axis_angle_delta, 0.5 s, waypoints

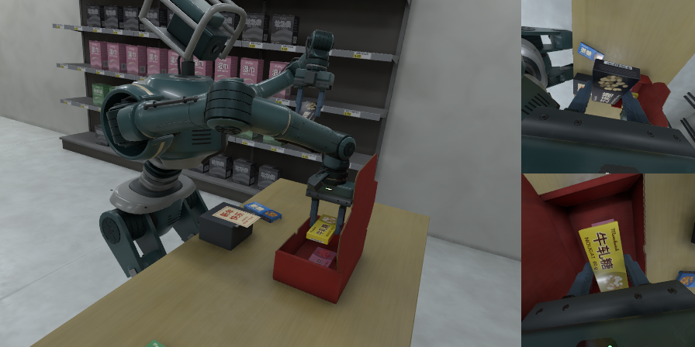R 491 -20 120, 1 -1 -100, -100 -2 -1, 54. L 313 228 352, 1 -21 -98, 100 2 1, 53. Base. Camera 697 -819 534, -42 84 -34, 88 47 9

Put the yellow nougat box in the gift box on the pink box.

right position: 0.0 -0.1 -5.6; rotation: 0.87 -0.26 0.41 1.7; gripper: 5.2
left position: 0.0 0.0 0.0; rotation: -0.96 0.26 -0.14 0.3; gripper: 4.4
base: 0.0 0.0 0.0
